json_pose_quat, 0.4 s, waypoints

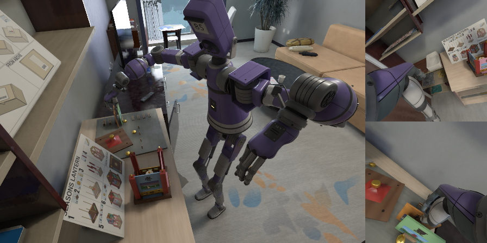R 502 -488 139, 0 0 -100, 97 -23 0, 8, tips 15 35 124, 23 59 126, 6 59 126, -10 40 66. L 300 500 463, 0 0 -100, -100 0 0, 96, tips 15 12 123, 21 -106 124, 4 -106 125, -13 -107 122. Base. Camera 626 695 893, -37 -68 -63, -86 51 -4
{"right": {"position": [0.502, -0.488, 0.139], "rotation": [0.001, -0.783, -0.622, -0.002], "gripper": 0.008, "thumb": [0.015, 0.035, 0.124], "index": [0.023, 0.059, 0.126], "middle": [0.006, 0.059, 0.126], "ring": [-0.010, 0.040, 0.066]}, "left": {"position": [0.300, 0.500, 0.463], "rotation": [0.002, -0.707, 0.707, 0.000], "gripper": 0.096, "thumb": [0.015, 0.012, 0.123], "index": [0.021, -0.106, 0.124], "middle": [0.004, -0.106, 0.125], "ring": [-0.013, -0.107, 0.122]}, "base": [0.000, 0.000, 0.000]}

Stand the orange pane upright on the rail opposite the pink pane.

{"right": {"position": [0.503, -0.488, 0.131], "index": [0.023, 0.058, 0.126]}}
